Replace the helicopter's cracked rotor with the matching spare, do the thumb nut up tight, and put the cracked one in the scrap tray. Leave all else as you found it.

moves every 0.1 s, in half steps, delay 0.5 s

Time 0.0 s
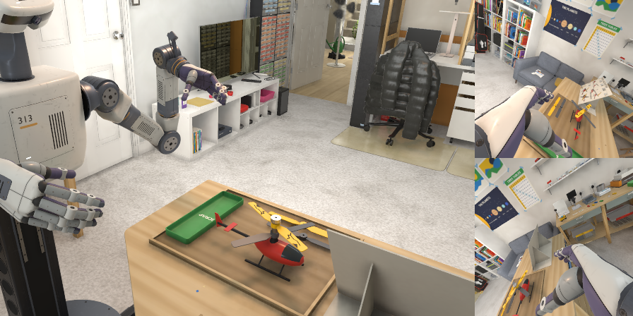C525 R440585404569542558562506422096t515488623i521606624m504606625r487607622l472604602e343632391 L480590555513551415401500485096t515512623i521394624m504394625r487393622l472396602e439647611

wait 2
Ri501500500r500489501l500498501
Ri502500500m501500500r500458494l502476507
Rm502500500r502436467l506446496
Rm502500500r503448447l507438468
Ri501500500r502475456l504461454
Rl502488462
hold
Rr500501495l501500494
Rl500500498 Lm500502500
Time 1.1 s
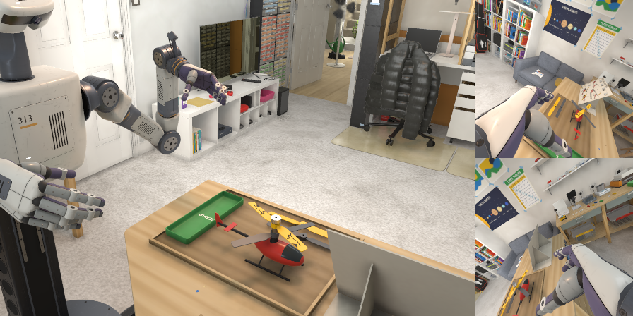C525 R440585404569542558562506422096t515488623i523605624m505606625r488551604l476564606e343632391 L480590555513551415401500485096t515512623i521394624m504394625r487393622l472396602e439647611

Li498500500m500519499r500511501l500502501
Li496500500m500544485r500542494l502524507
Li495500500m501556462r502564467l506554496
Lm502542456r503552448l507562468
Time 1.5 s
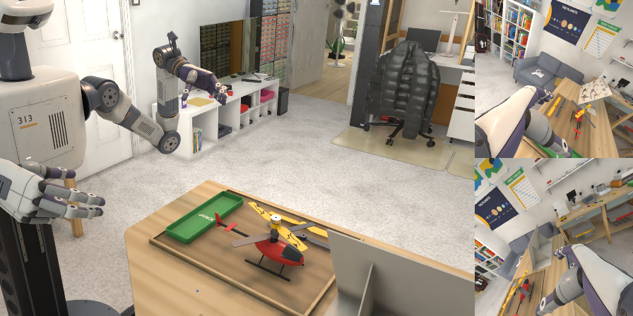C525 R440585404569542558562506422096t515488623i524605624m506606625r490539571l479539561e343632391 L480590555513551415401500485096t515512623i521394624m504394625r487393622l472396602e439647611

Li498500500m502519468r502524454l504539454
Lr501504475l502512462
Lm501502493
Lm500500495r500500498
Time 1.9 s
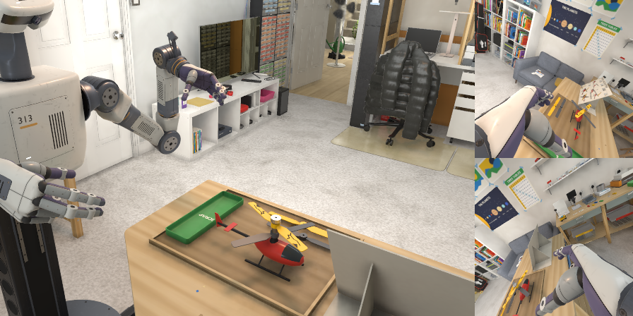C525 R440585404569542558562506422096t515488623i524605624m506606625r490540567l478539560e343632391 L480590555513551415401500485081t515512623i518394624m504438610r488435615l474421609e439647611

R500494500 L500494500r500500498l500500498
R500482500e500482500 L500482500e500482500
R500466500e500464500 L500466500e498466499
R500452500e502454499 L500454500e501454502
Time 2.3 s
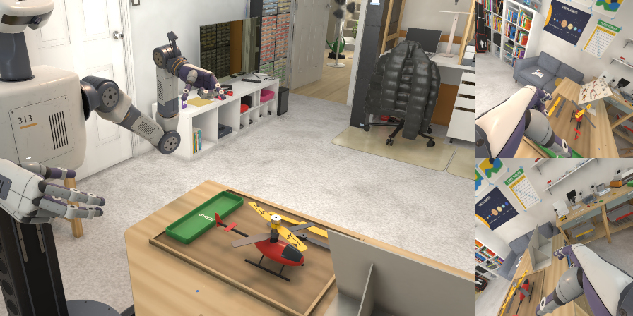C525 R440585404569542558562506422096t515488623i524605624m506606625r490540567l478539560e343632391 L480590555513551415401500485071t515512623i516395624m506457578r490460568l479461562e439647611

R500448500e505452497 L500450500e507448506
R500456500e502458499 L500456500e504456501
R500462500e498462499 L500460500e501460498
R500466500e498464501 L500464500e497466497
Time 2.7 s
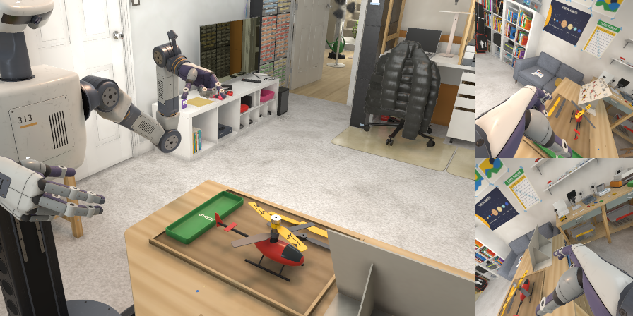C525 R440581404569542558562506422096t515488623i524605624m506606625r490540567l478539560e343628391 L480586555513551415401500485072t515512623i516395624m506456574r490460566l478461560e440642611

R500476500e493470504 L500474500e489476493
hold
R500498500
hold
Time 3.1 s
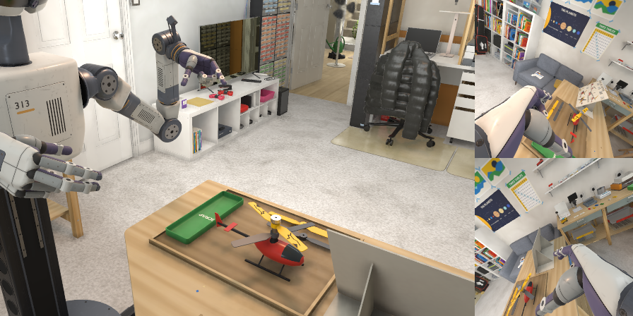C525 R440572404569542558562506422096t515488623i524605624m506606625r490540567l478539560e344618391 L480577555513551415401500485072t515512623i516395624m506456574r490460566l478461560e440632612

hold
hold
B500502502
B500510512
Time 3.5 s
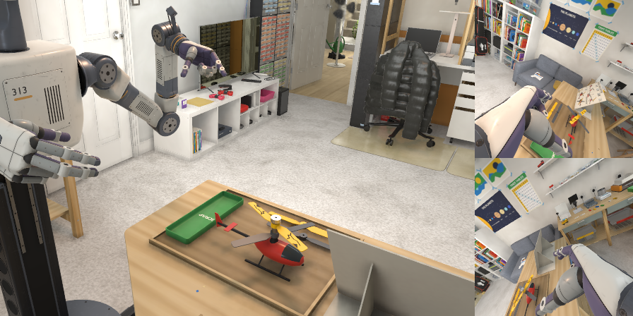C525 R440568404569542558562506422096t515488623i524605624m506606625r490540567l478539560e343614391 L480573555513551415401500485072t515512623i516395624m506456574r490460566l478461560e439629611

B500523527
L504504507 B501537543
B502548555
B504556565
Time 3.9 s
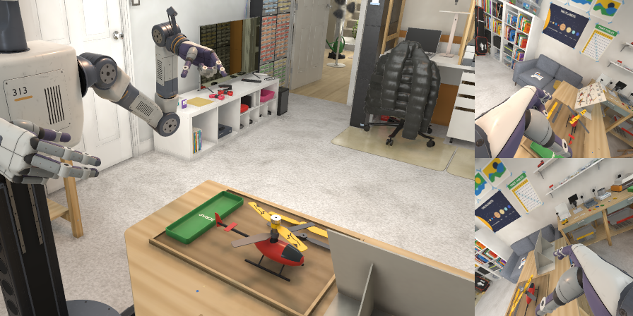C525 R440567404569542559562506422096t515488623i524605624m506606625r490540567l478539560e343614391 L480572556513551415401500485072t515512623i516395624m506456574r490460566l478461560e439629611

B508558568
B511559569
B512554564
B513546557
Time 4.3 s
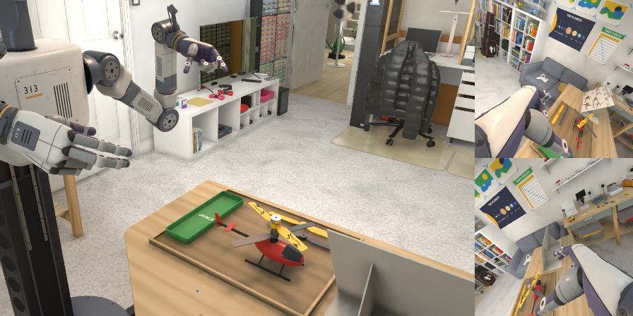C525 R462568427562542567571506430096t515488623i524605624m506606625r490540567l478539560e367614403 L483572582523551417404500473072t515512623i516395624m506456574r490460566l478461560e436629633

B513536546
B510524531
B505511515
hold
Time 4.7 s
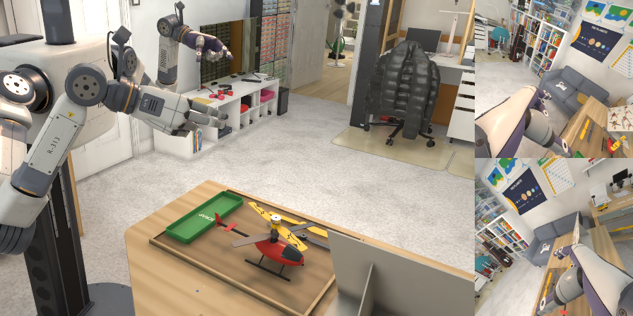C525 R496568471547542578584506446096t515488623i524605624m506606625r490540567l478539560e408614428 L486573627539551423411500454072t515512623i516395624m506456574r490460566l478461560e429629666

hold
R495500495
hold
hold
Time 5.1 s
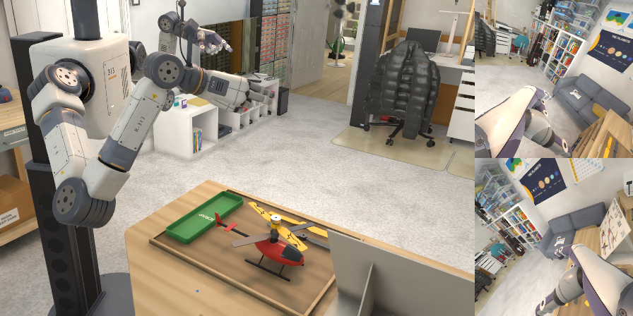C525 R512568495539543582589506455096t515488623i524605624m506606625r490540567l478539560e429614442 L486573649547551428416500445072t515512623i516395624m506456574r490460566l478461560e424629681

hold
hold
hold
hold
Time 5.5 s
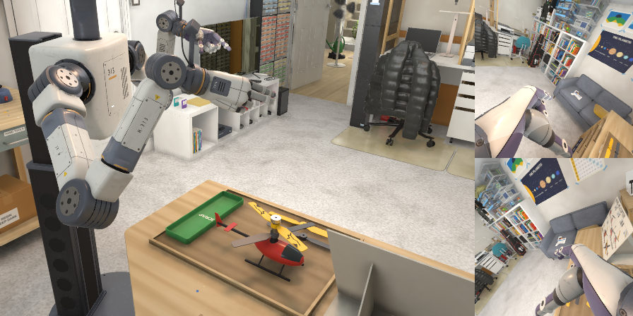C525 R510567492539542582589506454096t515488623i524605624m506606625r490540567l478539560e428614441 L484572647547551428416500446072t515512623i516395624m506456574r490460566l478461560e424629681

hold
R501500502
R503504505499500502500
R506508510497500505500
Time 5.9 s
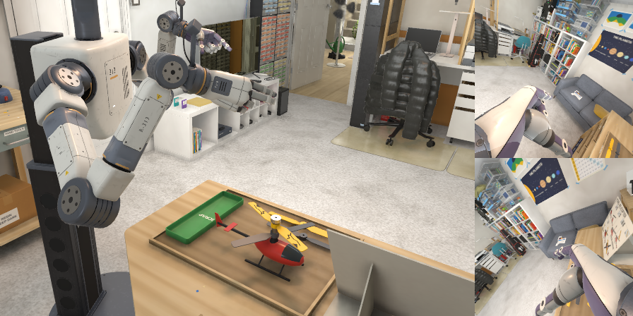C525 R511567493539542582589506455096t515488623i524605624m506606625r490540567l478539560e428614441 L485573647547551428416500446072t515512623i516395624m506456574r490460566l478461560e424629681

R509512515494502509500e511484497
R513518522493502511500e510478492
R514524524493502513500e512474493
R516530525488504515500e519472497
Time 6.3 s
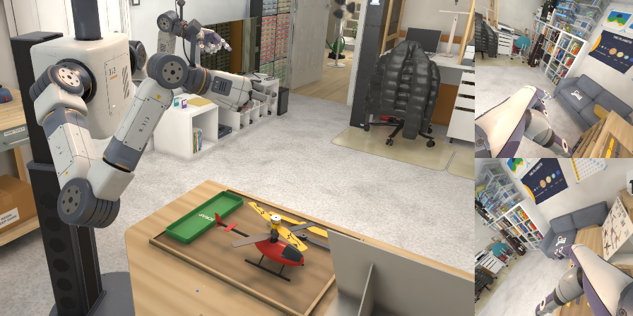C525 R511568494539543582589507455096t515488623i524605624m506606625r490540567l478539560e428614441 L485573648547551428416500446072t515512623i516395624m506456574r490460566l478461560e424629681

R516534525485508517500e521468497
R519540523485510519500e522462495
R518544519480512520500e522456493
R516546510478514519500e522454495
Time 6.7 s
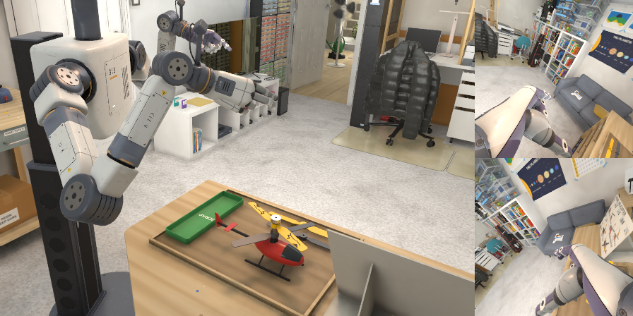C525 R513572498536550579588511453096t515488623i524605624m506606625r490540567l478539560e431610440 L485573648547551428416500446072t515512623i516395624m506456574r490460566l478461560e424629681

R516548502477518519500e520450495
R515548491475522518500e518448494
R513548481473524516500e516448496
R510546470472526513500e508448492
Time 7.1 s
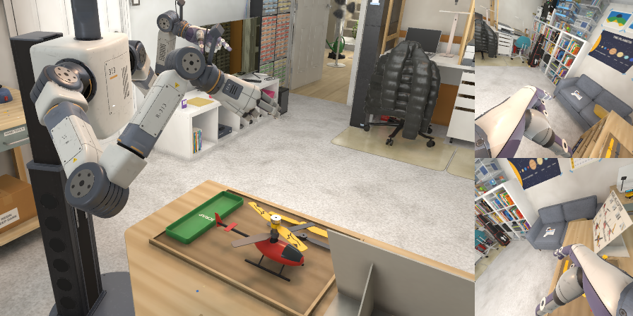C525 R517581503533564570582517445096t515488623i524605624m506606625r490540567l478539560e435602439 L485573648547551428416500445072t515512623i516395624m506456574r490460566l478461560e424629681

R509542459472528511500e506450493
R507536450471530507500e505448495
R503530447472530505500e500450492
R501524442474528504500e499454496
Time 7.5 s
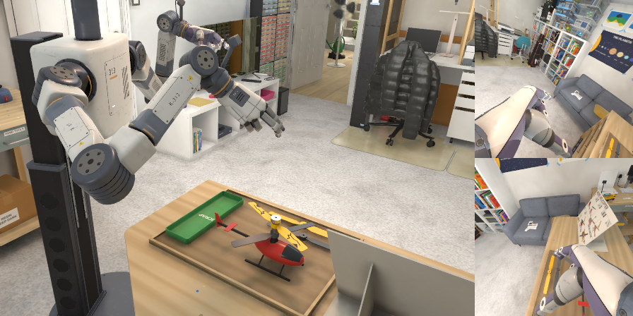C525 R520592500533579551570516430096t515488623i524605624m506606625r490540567l478539560e439591438 L485573648547551428416500446072t515512623i516395624m506456574r490460566l478461560e424629681

R498518437475528502500e497458495
R495514439475526500500e497466495
R494508443478524498500e495468497
R495504449482522497500e496466499
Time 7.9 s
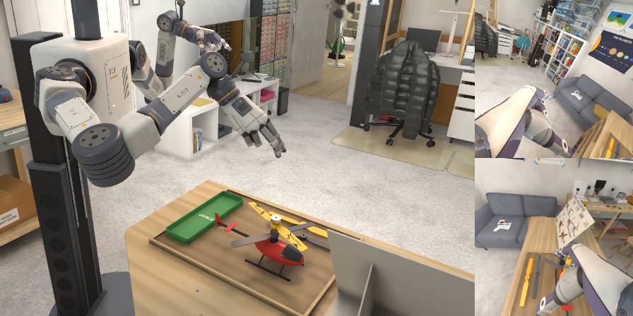C525 R522600491536589529554505416096t515488623i524605624m506606625r490540567l478539560e440580437 L485573648547551428416500446072t515512623i516395624m506456574r490460566l478461560e424629681

R495502457484518498500e498478499
R495500465488514499500e498486499
R496500474492510498500e495486497
R498500483494506498500e498492499
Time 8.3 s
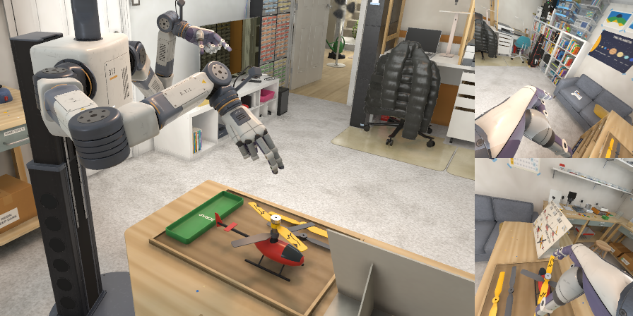C525 R521604475539592501534487407096t515488623i524605624m506606625r490540567l478539560e439572436 L485573648547551428416500446072t515512623i516395624m506456574r490460566l478461560e424629681

R498500493e501496502
hold
hold
hold
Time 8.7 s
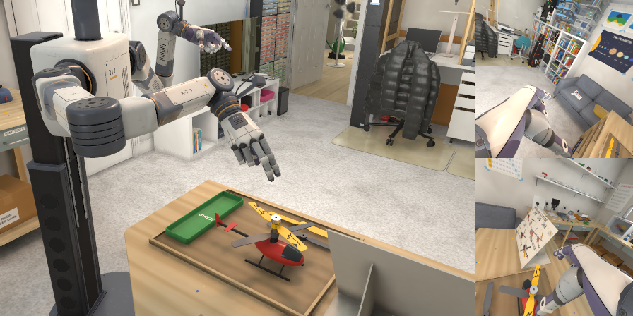C525 R520604467540591489524478405096t515488623i524605624m506606625r490540567l478539560e438568435 L485573648547551428416500446072t515512623i516395624m506456574r490460566l478461560e424629681

Rt500503501i500496501m500496500 L507504489502512501500t500497501i500503501e486496505
R502502501502502501500t500512501i500485501m500488500 L514508477504526499500t500488501i499511501e479490509
R502502501504506501500m500488500 L521512460507540498500e492488508
R502504501503508503500t500513500i500489500m500488500 L530518442511552497500t500487500i500513500
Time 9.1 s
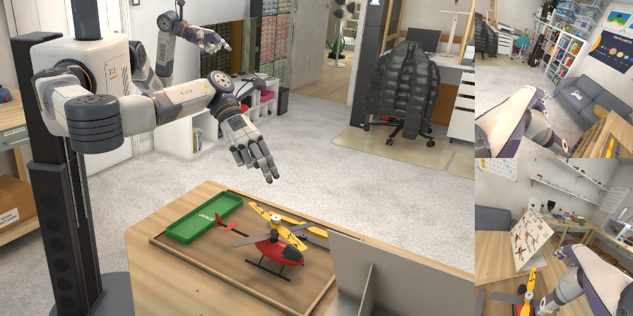C525 R520604465540591487522476405096t515488623i524605624m506606625r490540567l478539560e438567435 L485573648547551428416500446072t515512623i516395624m506456574r490460566l478461560e424629681

R504506499505510503500t500511500i500489500m500488500 L532524424517558492500t500489500i500513500
R504508499507512504500t500513500i500488500m500488500 L533528407521560485500t500487500i500513500
R504508499507516504500t500514500i500489500m500488500 L526530399522556479500t500486500i500513500
R504508499509518504500t500512500i500488500m500488500 L521530396521552475500t500488500i500512500
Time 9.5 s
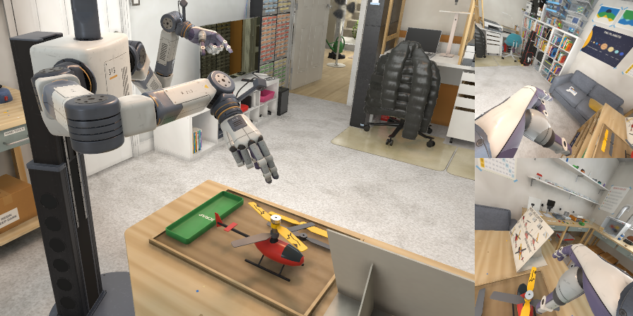C525 R520604465539591487520478404079t515499624i524591626m506595625r490540567l478539560e439567436 L488575641530554421406503466055t515501624i515405625m506456574r490460566l478461560e422628682

R504510499511520505500t500510500i500495500m500489500 L515532396519548474500t500490500i500511500
R505510497511522505500t500502500i500495500m500495500e519492515 L510532397517544474500t500491500i500505500
R507510498511524507500t500502500m500496500e520480518 L508534397516542471500t500498500i500504500e551494486
R507510498511526507500t500499500m500499500e522478520 L504536398516542471500t500498500e558500476
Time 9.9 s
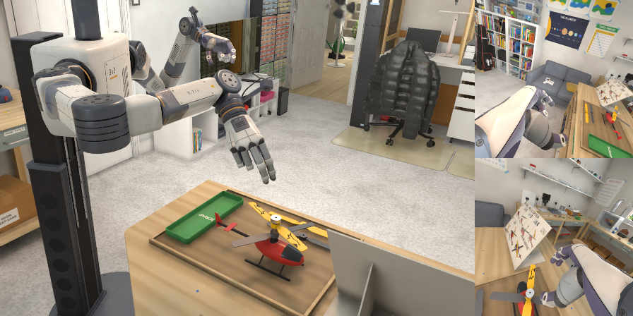C525 R521606465536593488512483402054t515512624i524579626m506582625r490540567l478539560e442568438 L492581623505563423401514505035t515488624i515419625m506456574r490460566l478461560e428625684

R506514500511528507500t500505499i500496499m500497499r500500498l501500499e521480522 L502536397514540471500e562506467
R507514498511528507500t500501500i500499500m500499500r500500499e521482522 L500536397512538470500t500494499i500506499m500500498r500499498l501500498e564514455
R507514496510528509500t500506499i500497499m500497499r500500499e523484523 L498538396512538470500t500498500i500502500m500501500r500499500l501500500e565520442
R507512498510530509500t500500501i500502500m500501500r500500501l500500501e523482524 L496538396512538470500t500494499i500506499m500500499r500500499l500500499e563522434
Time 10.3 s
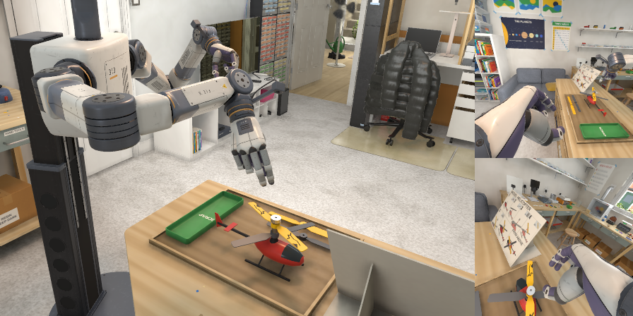C525 R522608465530595490496491400038t515519624i524572626m506573625r490540567l478539560e446567441 L494588601493574433413529541020t515477624i515429625m506456574r490460566l478461560e437622683

R507514498510530509500i500501500l500500501e522484526 L494540397512538470500t500501500i500498500m500500501r500500501l500500501e558522428
R507514498510530509500e522486528 L491540399510538470500e555522425
R507514498508530508500e523488529 L491540399510536470500e549520422
R507512498508530508500e525488531 L491542399511534468500
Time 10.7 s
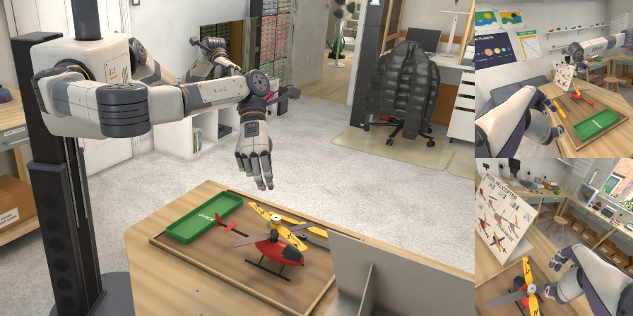C525 R523611465523597492475498403033t515522624i524570625m506570625r490540566l479539559e451563446 L494597580491582443437539567015t515475624i515433625m506457573r490460565l479461559e451624674

R507512498506530508500e521490530 L489542398511534468500
R505512497506528508500e523492531 L487544399511534468500
R504512499506526508500e519492530 L487544399511534468500
R506512500504524507500e521494532 L488544404508534469500
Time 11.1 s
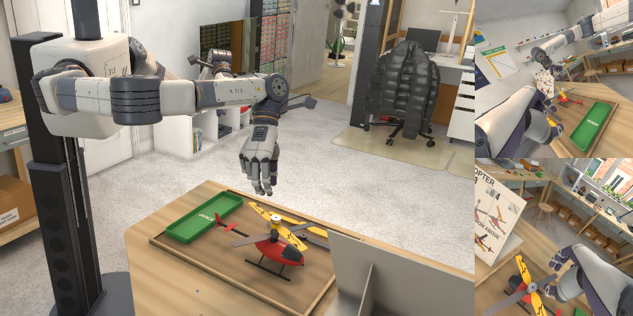C525 R524615464515599495454503411034t515522625i524571625m506571625r490540567l479539560e456560452 L493606558494588453468543584016t515475624i515432625m506457574r490460566l479461560e463628658

R507510498504522507500e521496532 L486546403508534469500
R505508497504520507500e519498530 L485548405509532467500
R502508499502518507500e516502527 L485550405509530467500
R502508501501514504500e513504522 L484550409509528467500
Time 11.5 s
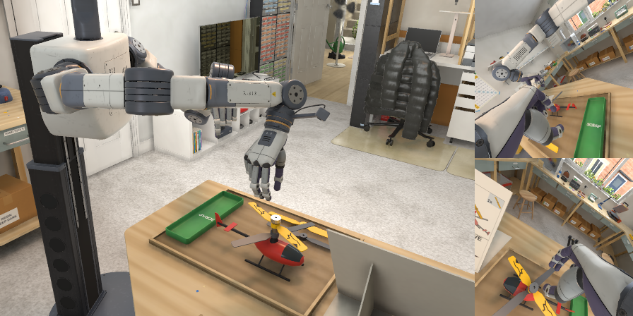C525 R525618464508600498434503425034t515522625i524571625m506571625r490540567l479539560e461558459 L490617534506592461506539592016t515475624i515431625m506457574r490460566l479461560e471630640

R502506499501512504500 L484548417508528469500
R502504499501510502500 L486544426505524472500
R502504501501506502500 L491536440504520476500
L490530452503516480500
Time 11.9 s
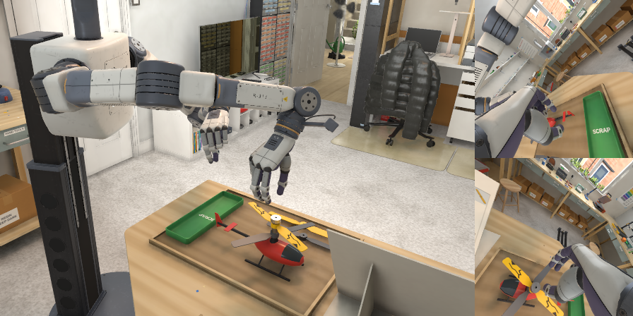C525 R526619463503600499424501435034t515522625i524571625m506571625r490540567l479539560e465557465 L488627516517592464533529590016t515475624i515431625m506457574r490460566l479461560e475629623

R500500500500502500500 L494520469501510488500
L497512481502506492500
L499504489
hold
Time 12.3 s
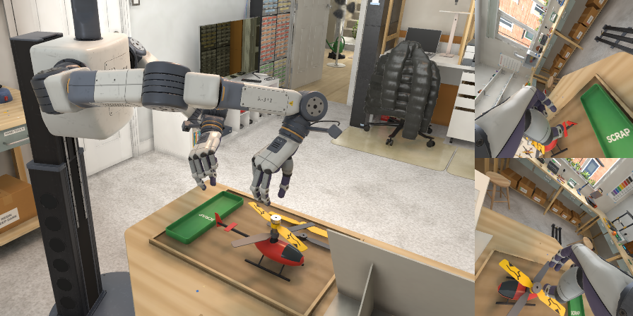C525 R526620463500600500419500441034t515522625i524571625m506571625r490540567l479539560e467559468 L485637498531588464555514582016t515475624i515431625m506457574r490460566l479461560e477627610

hold
hold
hold
R503510503500504500500t500505499i500499500r500500499 L508510500498502499500t500496500i500503500
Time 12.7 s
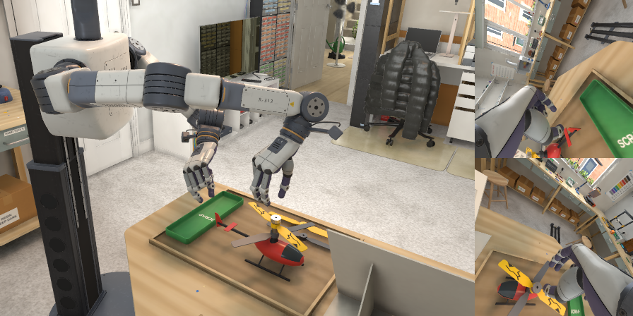C525 R526620463500600500419500441034t515522625i524571625m506571625r490540567l479539560e467559468 L485640494534587464559510580016t515475624i515431625m506457574r490460566l479461560e477626605

R507522506500510500500t500509498i500497499m500498499r500500498l500500498 L518522501
R510534509500514500500t500504499i500499500m501500500r500500499l500500499 L527534501
R512540509500516500500t500505499i500498500m500498500r500500499 L531540500499502502500t500501500i500499500
R510544509500516500500t501507499i500497500m500496500r500500497l501500498 L528540497t500497499i500503499m500500499r500500499l500500499
R508542508500514500500t501508498i499496499m500495499 L522534493t500499500i500502500m500500501r500500501l501500500
R505536505500510500500t500494501i500501500m500500501r500500501l500500501 L515530491t500498500m500499500r500500499
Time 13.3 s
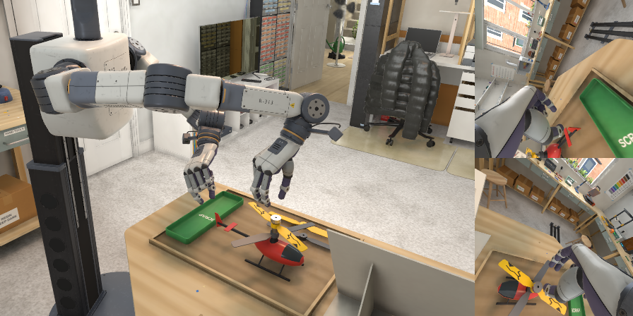C525 R527623464500600500416500445027t515528624i524569625m506571624r490540565l479539559e468561470 L487643494534586463560511579012t515472624i516433625m506457574r490460566l479461560e477627606

R501528502m500502501r500500502l500500502 L511526490t500495499i500505499m500500498r500500498l500500498
R500522500t499491502 L506520491t500500501i500501501m500500501r499500500l499500500
R500516500r500500501l500500501 L504514493t500498500i500501500m500500501r500500501l499500500
Rr500500501 Lt500503501i500497501l500500501
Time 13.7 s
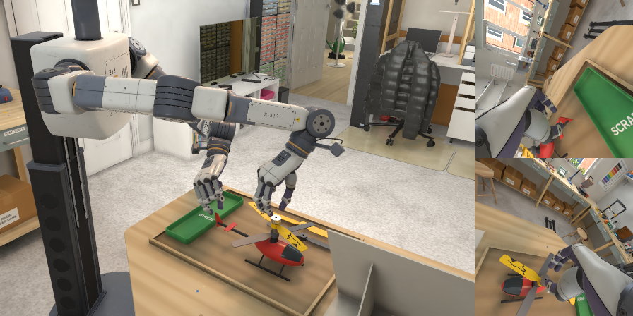C525 R529632466500600500411500454019t516533623i523567625m506567624r490540563l479539557e472570476 L492650494533587462561511579010t515471624i516435624m506457573r490460566l479461559e476628606

R500502500 Li500499500
Li499499500
hold
hold
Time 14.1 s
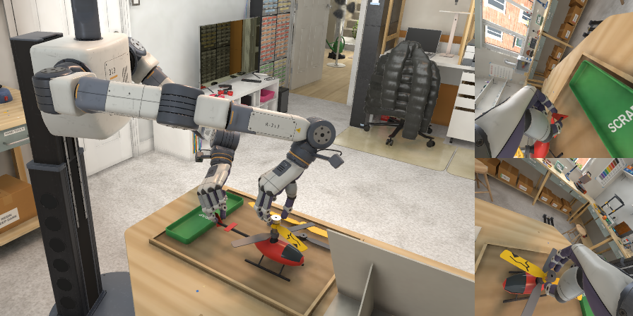C525 R529637466500600500410500456030t515525624i524569625m506569625r490540566l478539559e472573478 L494655492533587462561511579007t515469624i516437625m506457574r490460566l478461559e475629604

R500502500t500506500i500496500m500495500 Lt500495500i500504500
R498504499
Rm500495500 Lt500495500
R500500500t500500499i500496501m500495500 Lt500496500i501504500
Rm500495500 Lt500496500i501504500
Ri500495500m500499500 Lt500496500i501504500
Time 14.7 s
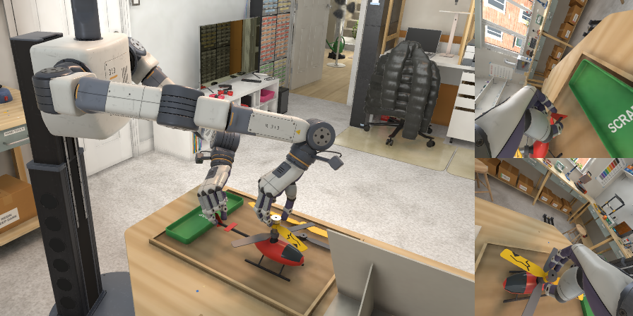C525 R529637466500600500410500456030t515524625i524569625m506569625r490540566l478539559e472574478 L494655492533587462561511579010t515471624i515436625m506456574r490460566l478461559e475629604

Ri500493499 Lt500496500i500504500
Rt500501500i500497499m500498499 Lt500496500i500504500
R500500500500498500500t501509498i499495498m500493497r500500499l501500499 Lt499496500i500504500
R500500500500496500500t501515497i499494498m500491497r500500497l501500497 Lt500499500i501505500
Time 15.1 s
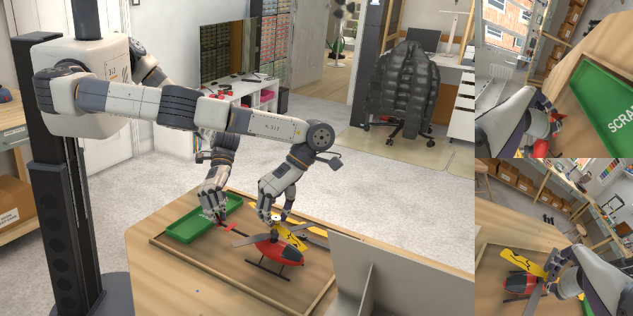C525 R529637466500600500410500456021t515528624i524564626m506563626r490540566l478539559e472574478 L494655492533587462561511579001t515465624i516440625m506456574r490460566l478461559e475629604

Rt502516496i499493498 Lt500497499i500503499
R502500501500496500500t502518495i498492498m499491497r500500497 Lt501493497i501507497m500500498r500500498l501500499
R500500500500492500500i498492497m499491496r500500497l501501498 Lt501488495i502510495m500500497r500500497l501500497
R500500500500486500500l501501498 Lt501486495m500500497
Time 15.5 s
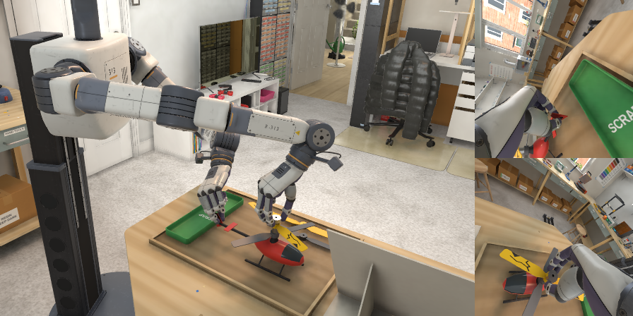C525 R529637466500600500410500455020t515527624i524561625m506562625r490540566l478539559e472573477 L494655492533587462561511579000t515460625i516445626m506456574r490460566l478461559e475629604

R500500500500480500500r500500497l500501498 Lt501485495i501509496m500500497r500500497
R500498500500476500500e495480486 L500500500i502511496m500500497r500500497l501500498
R500500500500472500500i499491497r500501497l500500498 Lt501488497i502513496m500500497l501499498
R499500502500468500500t500518494 Lt501489497m500500497r500500497l500499498
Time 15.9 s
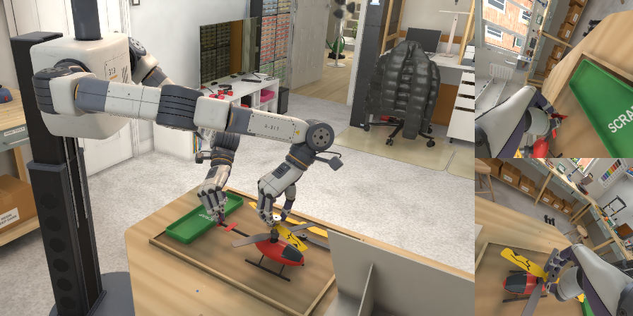C525 R529638466500600500412500453017t515529624i524561626m506561626r490540563l479539557e472573476 L494655492533587462561511579000t515461625i517449626m506456573r490460565l479461559e475629604

R500498500500468500500r500501498l500501498 Lm500500497l500500498
R500500500500468500500t497520493i498489496m500491496r500501498l500501498 Lm500500497r500499497l500500498
R500500500500470500500t497522492i497488496m500490496
R500498500500478500500t496523492i497487496r499501499l500501499 Lt502489496m500500497r500499498l500499498
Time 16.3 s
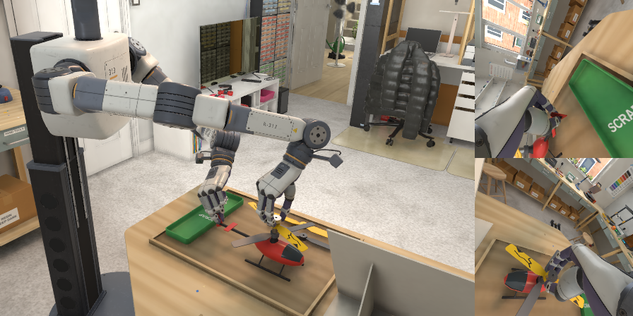C525 R529637466500600500420500439017t517529624i524561625m506560625r490540560l479540554e470569473 L494655492533587462561511579000t515458624i516446626m506456569r490460562l479461556e475629604

Rm500491496r499501499
Rt495523492i498486495 Lm500499498r499499498
Rr500501499
Lr499499499l500499499
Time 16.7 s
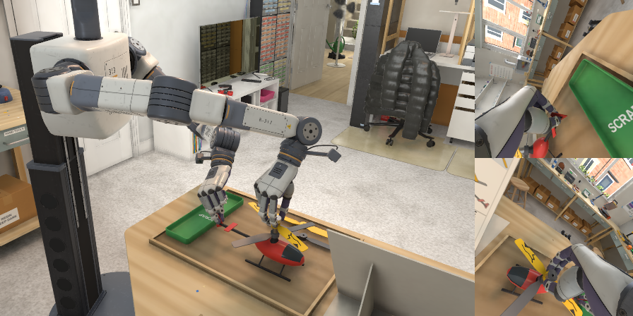C525 R529638466500600500437500422016t519530624i524561625m506559625r490541557l478541552e468566469 L494655492533587462561511579000t515458625i516446626m506456566r490459559l479460553e475629604

R501500498500490500500t494522492i498487495m500492496
R501500498500476500500e492482490
R500500500500466500500t493521493i498488496m500493497
R500498500500460500500
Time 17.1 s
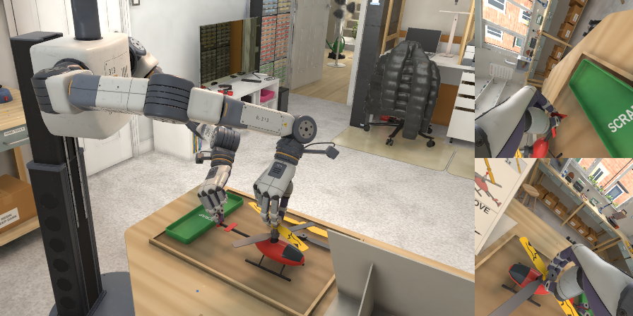C525 R529637466500600500442500418016t519529624i524561626m506559625r490542556l478542551e468565468 L494655492533587462561511579000t515458624i516446626m506455563r490458556l479459552e475629604

R498500499500450500500
R498500499500440500500t498520493i498490497m500490496
R498500501502422501500
R498500501502402501500t502520493m500489495e444486430
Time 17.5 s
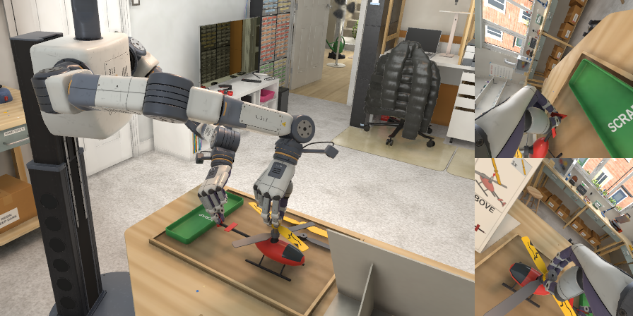C525 R529638466500600500452500412016t517529624i524561625m506559625r490543556l478542551e466563466 L494655492533587462561511579000t515458624i516446626m506455563r490458556l478458551e475629604

R498500499502392501500
R498500501502388501500
R498502501502388501500e421516423
R498500501501388498500t503520493i498490496
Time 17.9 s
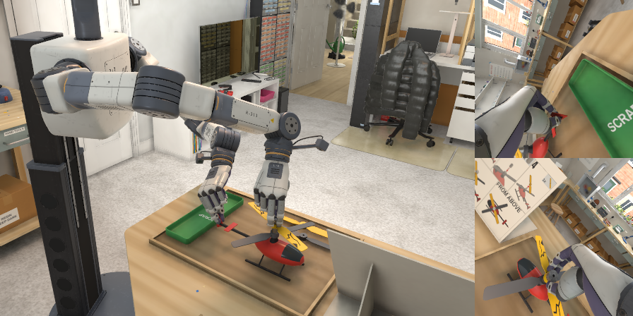C525 R529637466500600499491499400016t511530624i524560625m506561626r490543556l478542551e460558458 L494655492533587462561511579000t515458625i516446626m506455563r490458556l478458551e475629604

R498500499501398498500
R498500499502416499500
R498500499502424501500e466504479
R500500500502430501500
